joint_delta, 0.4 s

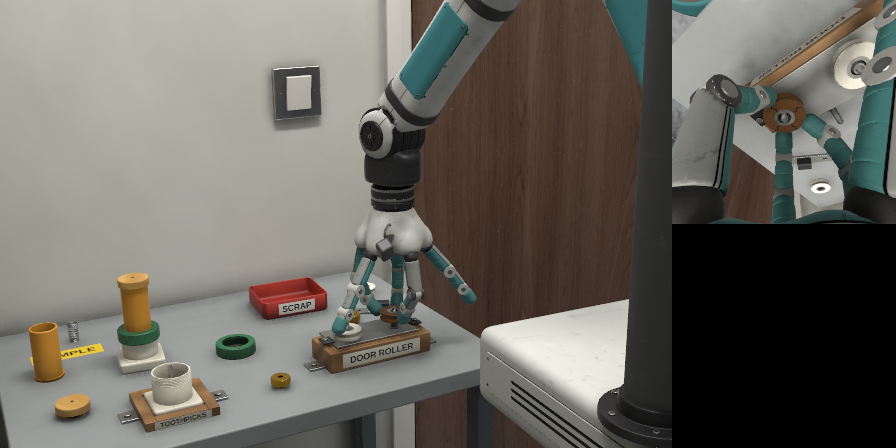R joints -20 20 119 0 41 15, 487 159 62, 0 0 -100, 100 8 0, 35, tips 0 -25 146, 104 -34 137, 15 21 146, -15 21 146, -104 -34 137. Torso joints 666. Base. Camera -524 627 499, 90 -34 -27, -36 -93 -3

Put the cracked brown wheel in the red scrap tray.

R500462493499537496486t500509495i498501502m494491496r506492496l506502504 B500500500
